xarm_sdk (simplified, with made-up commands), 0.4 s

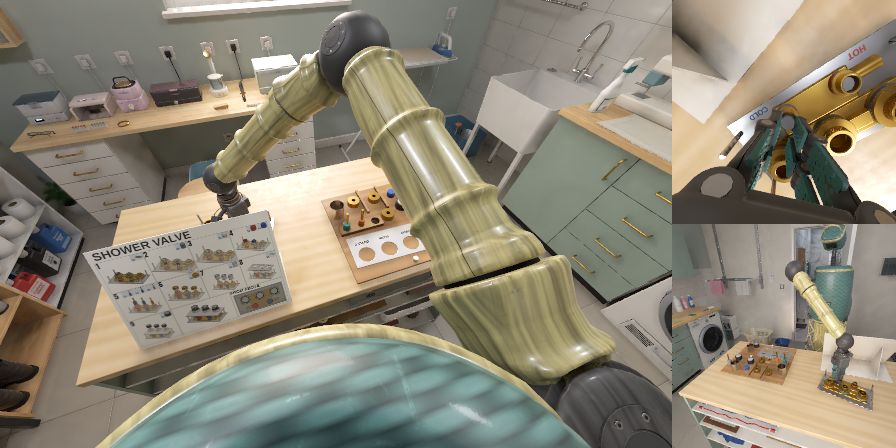R 741 135 923, 0 -1 -100, 86 51 0, 16. Base. Head -16 50. Camera 124 -21 1615, 61 -17 -77, -27 -96 0
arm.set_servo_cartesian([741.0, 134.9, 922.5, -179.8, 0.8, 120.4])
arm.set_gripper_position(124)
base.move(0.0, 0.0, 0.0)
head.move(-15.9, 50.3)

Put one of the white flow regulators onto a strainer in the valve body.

arm.set_servo_cartesian([741.2, 134.8, 922.3, -179.8, 0.7, 120.4])
arm.set_gripper_position(224)
